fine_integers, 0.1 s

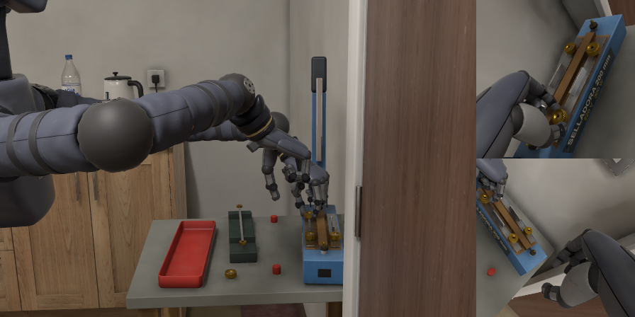R 596 -156 202, 0 1 -100, 98 20 0, 15, tips 15 26 124, 15 68 125, 7 43 74, -10 41 66, -21 39 60. L 699 66 77, 3 -4 -100, -63 77 -5, 7, tips 14 -31 124, 15 -62 125, 7 -44 72, -10 -41 64, -21 -39 58. Base. Camera 375 -1163 525, 13 96 -24, 99 -14 -2
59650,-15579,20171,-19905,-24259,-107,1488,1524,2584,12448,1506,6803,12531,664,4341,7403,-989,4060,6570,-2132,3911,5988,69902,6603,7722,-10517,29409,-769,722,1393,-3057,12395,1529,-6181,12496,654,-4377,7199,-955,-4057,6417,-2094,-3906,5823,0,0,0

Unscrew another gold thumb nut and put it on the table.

59635,-15536,20191,-19911,-24263,-102,1468,1491,2611,12446,1489,6785,12525,659,4348,7383,-992,4073,6542,-2075,3928,5916,69833,6670,7719,-15249,27111,-789,0,1990,-6857,10498,2330,-2447,10405,653,-4376,6909,-956,-4055,6146,-2031,-3905,5655,-1,0,4
